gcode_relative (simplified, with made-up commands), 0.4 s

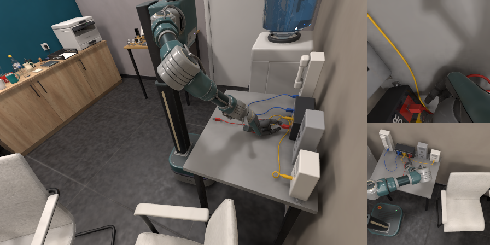R 553 -245 39, 92 39 -8, -7 -2 -100, 7, tips 13 32 124, 16 63 125, 6 45 63, -10 43 56, -22 42 51. Base. Camera 472 -906 624, -38 67 -64, 92 36 -17

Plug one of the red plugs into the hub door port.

G91 G1 X-0.5 Y-0.2 Z-0.8 A0.1 B0.1 C-0.3 S7.2
M100 (thumb) 1.0 -0.1 0.0
M100 (middle) 0.0 -1.5 7.7
M100 (ring) 0.6 -1.8 7.5
M100 (little) -0.1 -1.7 4.3
M100 (base) -0.2 0.0 0.0
